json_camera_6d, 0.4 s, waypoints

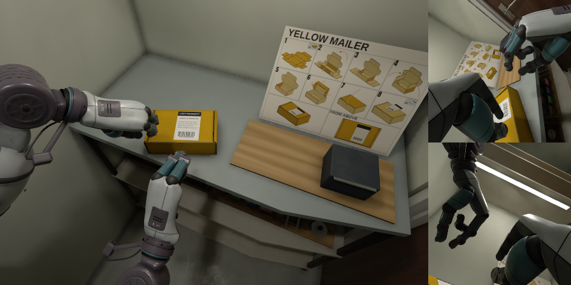R -78 49 527, 26 -57 78, 16 -78 -61, 6, tips 21 39 153, 24 76 155, 9 55 93. L -181 -24 568, 5 23 97, -98 18 0, 1, tips 22 -43 153, 24 -74 155, 9 -54 93. Base. Camera 1463, -1 -59 -81
{"right": {"position": [-0.078, 0.049, 0.527], "rotation": [-0.953, -0.281, 0.108, 0.160, -0.776, -0.611], "gripper": 0.006, "thumb": [0.021, 0.039, 0.153], "index": [0.024, 0.076, 0.155], "middle": [0.009, 0.055, 0.093]}, "left": {"position": [-0.181, -0.024, 0.568], "rotation": [0.174, 0.957, -0.231, -0.984, 0.180, 0.004], "gripper": 0.001, "thumb": [0.022, -0.043, 0.153], "index": [0.024, -0.074, 0.155], "middle": [0.009, -0.054, 0.093]}, "base": [0.000, 0.000, 0.000]}

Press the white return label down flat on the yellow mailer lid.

{"right": {"position": [-0.078, 0.049, 0.527], "rotation": [-0.953, -0.282, 0.108, 0.160, -0.776, -0.610], "gripper": 0.006, "thumb": [0.021, 0.039, 0.153], "index": [0.024, 0.076, 0.155], "middle": [0.009, 0.055, 0.093]}, "left": {"position": [-0.190, -0.040, 0.553], "rotation": [0.173, 0.956, -0.236, -0.984, 0.179, 0.003], "gripper": 0.001, "thumb": [0.021, -0.043, 0.153], "index": [0.023, -0.074, 0.155], "middle": [0.009, -0.054, 0.093]}, "base": [0.000, 0.000, 0.000]}
